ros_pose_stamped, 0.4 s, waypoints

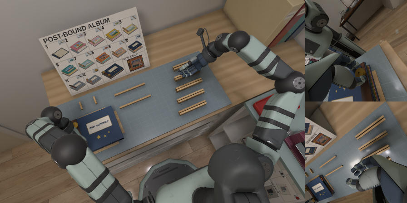R 508 -173 188, -2 96 -28, 16 -28 -95, 17, tips 13 24 104, 17 54 105, 3 54 105, -11 55 102. L 408 329 59, -1 0 -100, 92 38 -1, 17, tips 16 -25 104, 21 -55 105, 5 -54 105, -9 -36 47. Base. Camera 154 119 952, 33 -15 -93, -40 -92 1
right_pose: {position: {x: 0.5080, y: -0.1726, z: 0.1878}, orientation: {x: -0.797, y: -0.068, z: -0.042, w: 0.598}}
right_gripper: {position: 0.0174}
right_thumb: {thumb_x: 0.0128, thumb_y: 0.0240, thumb_z: 0.1041}
right_index: {index_x: 0.0174, index_y: 0.0540, index_z: 0.1055}
right_middle: {middle_x: 0.0032, middle_y: 0.0541, middle_z: 0.1054}
right_ring: {ring_x: -0.0107, ring_y: 0.0549, ring_z: 0.1017}
left_pose: {position: {x: 0.4077, y: 0.3292, z: 0.0586}, orientation: {x: -0.555, y: -0.832, z: 0.003, w: 0.004}}
left_gripper: {position: 0.0168}
left_thumb: {thumb_x: 0.0157, thumb_y: -0.0249, thumb_z: 0.1042}
left_index: {index_x: 0.0207, index_y: -0.0550, index_z: 0.1055}
left_middle: {middle_x: 0.0047, middle_y: -0.0537, middle_z: 0.1048}
left_ring: {ring_x: -0.0087, ring_y: -0.0358, ring_z: 0.0471}
base: {forward: 0.0000, left: 0.0000, turn_left: 0.000}

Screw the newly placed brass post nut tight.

right_pose: {position: {x: 0.5077, y: -0.1728, z: 0.1876}, orientation: {x: -0.797, y: -0.068, z: -0.042, w: 0.598}}
right_gripper: {position: 0.0181}
right_thumb: {thumb_x: 0.0130, thumb_y: 0.0241, thumb_z: 0.1042}
right_index: {index_x: 0.0181, index_y: 0.0548, index_z: 0.1052}
right_middle: {middle_x: 0.0032, middle_y: 0.0537, middle_z: 0.1054}
right_ring: {ring_x: -0.0115, ring_y: 0.0552, ring_z: 0.1026}
left_pose: {position: {x: 0.4079, y: 0.3290, z: 0.0602}, orientation: {x: -0.520, y: -0.854, z: 0.001, w: 0.005}}
left_gripper: {position: 0.0194}
left_thumb: {thumb_x: 0.0157, thumb_y: -0.0239, thumb_z: 0.1042}
left_index: {index_x: 0.0207, index_y: -0.0561, index_z: 0.1055}
left_middle: {middle_x: 0.0046, middle_y: -0.0547, middle_z: 0.1048}
left_ring: {ring_x: -0.0087, ring_y: -0.0348, ring_z: 0.0481}
base: {forward: 0.0001, left: 0.0001, turn_left: 0.001}
